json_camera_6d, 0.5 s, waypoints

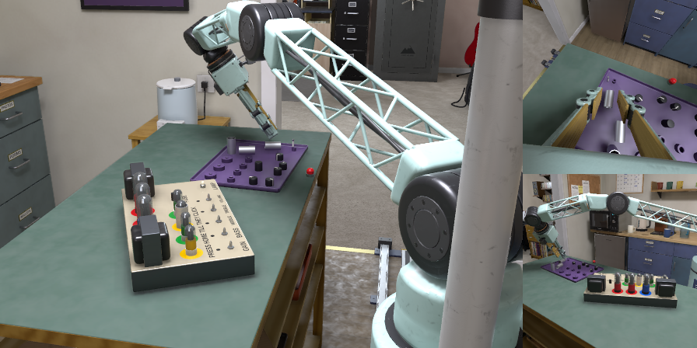R 24 -142 1781, 57 76 30, 2 36 -93, 40. Base. Camera 595, -1 -93 -37
{"arm": {"position": [0.024, -0.142, 1.781], "rotation": [0.820, -0.540, -0.188, 0.021, 0.358, -0.934], "gripper": 0.040}, "base": [0.000, 0.000, 0.000]}

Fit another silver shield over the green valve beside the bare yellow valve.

{"arm": {"position": [0.025, -0.107, 1.794], "rotation": [0.816, -0.545, -0.192, 0.025, 0.365, -0.931], "gripper": 0.040}, "base": [0.000, 0.000, 0.000]}
